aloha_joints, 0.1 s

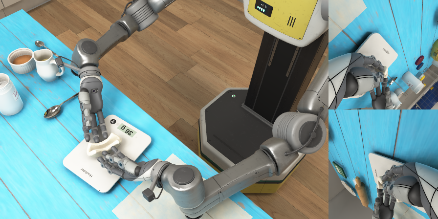R joints 38 36 -23 69 -73 48 -78, 775 -139 113, 38 87 32, 32 20 -93, 17, tips 26 88 116, 32 118 129, 7 125 137, -20 118 131. L joints 58 20 -35 38 -60 62 -100, 796 -32 116, 3 -95 32, -23 31 92, 17, tips 26 -88 116, 32 -118 129, 6 -125 137, -19 -117 131. Torso joints 617. Camera 1022 406 862, -43 -45 -79, -72 70 -1
[1.007, 0.349, -0.610, 0.670, -1.048, 1.083, -1.737, 0.17, 0.026, -0.088, 0.116, 0.032, -0.118, 0.129, 0.006, -0.125, 0.137, -0.019, -0.117, 0.131, 0.666, 0.633, -0.406, 1.198, -1.278, 0.839, -1.364, 0.17, 0.026, 0.088, 0.116, 0.032, 0.118, 0.129, 0.007, 0.125, 0.137, -0.020, 0.118, 0.131, 0.617]

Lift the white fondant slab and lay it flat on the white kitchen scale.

[1.025, 0.378, -0.657, 0.709, -1.105, 1.055, -1.676, 0.17, 0.027, -0.088, 0.116, 0.031, -0.118, 0.129, 0.006, -0.125, 0.137, -0.019, -0.118, 0.130, 0.697, 0.676, -0.454, 1.217, -1.334, 0.844, -1.294, 0.17, 0.026, 0.088, 0.116, 0.032, 0.118, 0.129, 0.006, 0.125, 0.138, -0.020, 0.118, 0.131, 0.617]
